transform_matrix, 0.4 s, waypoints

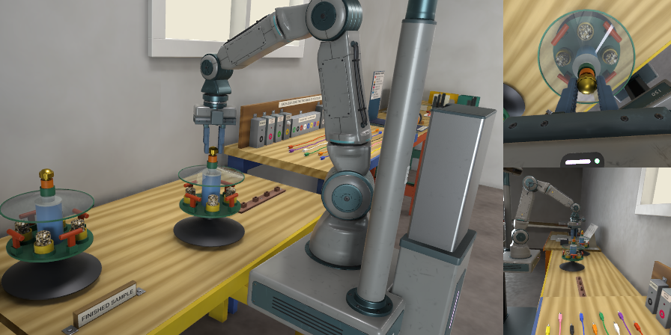R 464 14 263, -1 0 -100, -63 -78 0, 27. Base. Camera -296 884 570, 56 -78 -29, -80 -60 7
matrix: 0.778 -0.628 -0.005 0.464 -0.628 -0.778 0.001 0.014 -0.005 0.002 -1.000 0.263; gripper: 0.027
base: 0.000 0.000 0.000

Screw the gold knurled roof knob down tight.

matrix: -0.032 -0.999 0.004 0.466 -1.000 0.032 -0.001 0.013 0.001 -0.004 -1.000 0.264; gripper: 0.017
